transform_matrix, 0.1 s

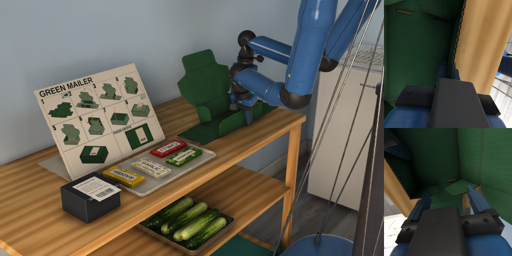R 530 -104 87, 3 0 -100, 100 0 3, 89. L 435 -2 19, 1 -34 -94, -100 0 -1, 7. Base. Camera -524 1486 731, 59 -70 -39, -77 -64 0
right matrix: 0.004 1.000 0.029 0.530 1.000 -0.005 0.001 -0.104 0.001 0.029 -1.000 0.087; gripper: 0.089
left matrix: -0.004 -1.000 0.010 0.435 -0.940 0.000 -0.342 -0.002 0.342 -0.010 -0.940 0.019; gripper: 0.007
base: 0.000 0.000 0.000

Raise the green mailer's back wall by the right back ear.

right matrix: 0.004 1.000 -0.012 0.515 1.000 -0.004 -0.001 -0.104 -0.001 -0.012 -1.000 0.081; gripper: 0.088
left matrix: 0.007 -1.000 -0.001 0.435 -0.940 -0.006 -0.342 -0.002 0.342 0.003 -0.940 0.006; gripper: 0.005
